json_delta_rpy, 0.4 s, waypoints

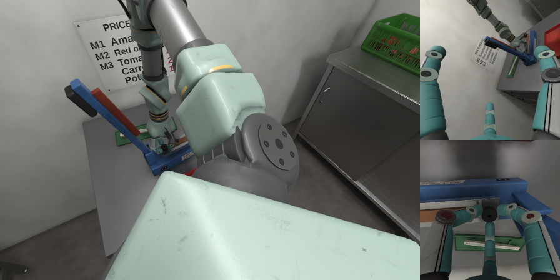R 351 -452 99, 6 7 -100, 94 34 8, 28, tips 0 -22 146, 19 11 147, -19 11 146. L 459 46 444, -9 -99 -7, -91 11 -41, 142, tips 0 82 147, 71 -41 147, -71 -41 147. Base. Head -73 51. Camera 49 -74 688, 19 -60 -77, -95 -30 0

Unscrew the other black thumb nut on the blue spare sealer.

{"right": {"position": {"x": 0.0, "y": -0.2, "z": 0.1}, "grip": 0.05, "thumb": {"thumb_x": 0.0, "thumb_y": 14.8, "thumb_z": -6.6}, "index": {"index_x": -18.2, "index_y": -10.9, "index_z": -10.0}, "middle": {"middle_x": 18.4, "middle_y": -10.3, "middle_z": -9.7}}, "left": {"position": {"x": 0.0, "y": -0.3, "z": -0.1}}, "base": {"forward": -0.1, "left": -0.1, "turn_left": 0.0}}
